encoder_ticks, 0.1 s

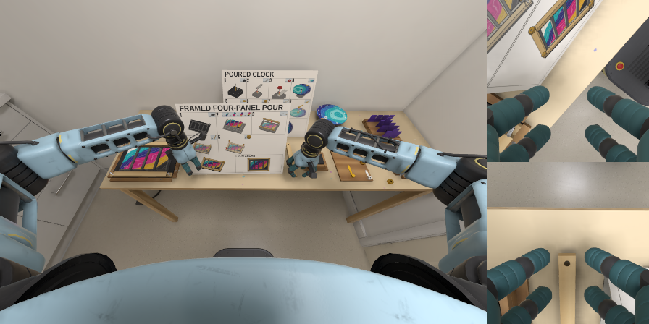R joints 65 53 -88 102 71 -76 -39, 449 -224 68, 0 0 -100, -1 100 0, 26, tips 19 -22 131, 19 21 131, -19 22 131, -19 -22 131. L joints 72 52 -88 108 -104 82 -86, 440 199 121, -1 0 -100, -80 -61 1, 29, tips 18 23 131, 19 -23 131, -19 -22 131, -19 23 131. Torso joints 760. Base. Head 0 57. Camera 123 0 646, 54 0 -84, 0 -100 0
2790,2646,1051,3211,2856,1180,1604,26,19,-22,131,19,21,131,-19,22,131,-19,-22,131,2870,2643,1047,3280,866,2980,1069,29,18,23,131,19,-23,131,-19,-22,131,-19,23,131,760,0,0,2048,2049,2700

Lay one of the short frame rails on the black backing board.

2779,2638,1046,3194,2847,1193,1599,27,19,-22,131,19,21,131,-19,22,131,-19,-22,131,2870,2643,1047,3280,866,2980,1069,29,18,23,131,19,-23,131,-19,-23,131,-19,23,131,760,0,0,2048,2051,2700
